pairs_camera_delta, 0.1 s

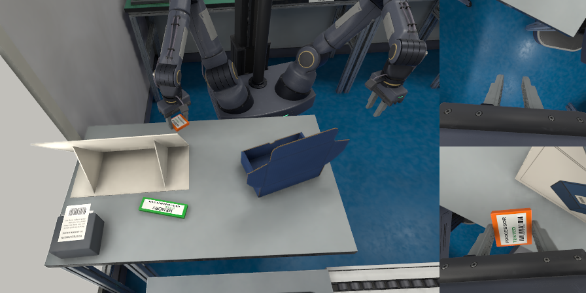R -160 -98 1088, 3 59 81, -78 52 -35, 59. L 523 -127 954, 3 59 81, -34 -75 56, 30. Base. Camera 891, -4 -59 -81

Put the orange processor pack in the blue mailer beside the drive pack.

R: position x=+38 y=-3 z=-41 rotation rx=-0.5 ry=-7.8 rz=-11.2 grip=-3 | L: position x=+0 y=+0 z=+0 | base forward=+0 left=+0 turn_left=+0.0
